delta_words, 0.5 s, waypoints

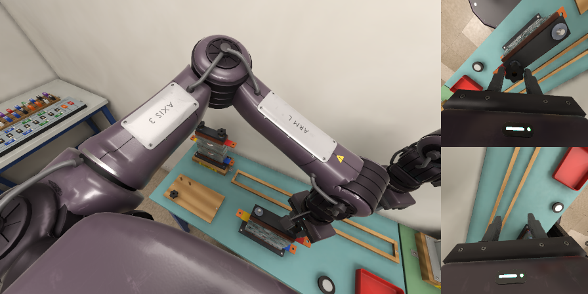R 448 514 204, 0 100 0, 2 0 -100, 52. L 223 530 133, 0 100 0, -27 0 96, 39. Base. Camera 779, 0 77 64, 100 0 0

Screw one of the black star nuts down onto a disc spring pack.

R right 0 L down 7 tipaway 0 close 39 B500500500
